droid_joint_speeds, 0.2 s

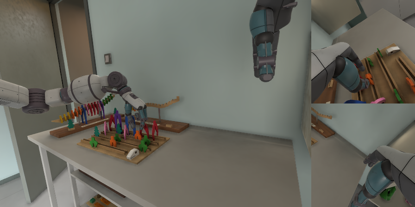R joints 44 139 -41 116 -32 21 155, 518 -620 327, 0 0 -100, 100 0 0, 119, tips 21 -14 152, 30 130 154, 6 130 155. L joints 94 23 -67 94 81 -69 -26, 697 -118 90, -1 1 -100, -3 100 1, 15, tips 21 -33 153, 23 -83 155, 9 -54 92. Torso joints 386. Base. Camera 91 -601 338, 84 51 -18, 51 -86 -6

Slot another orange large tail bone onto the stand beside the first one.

[0.00, 0.00, 0.00, 0.00, 0.00, 0.00, 0.00, 0.00, 0.000, 0.000, 0.000, 0.000, 0.000, 0.000, 0.000, 0.000, 0.000, -0.07, 0.00, -0.02, -0.02, -0.05, 0.06, -0.07, 0.93, 0.000, -0.017, 0.000, 0.000, 0.020, 0.000, 0.000, 0.000, 0.000, 0.000, 0.000, 0.000, 0.00]
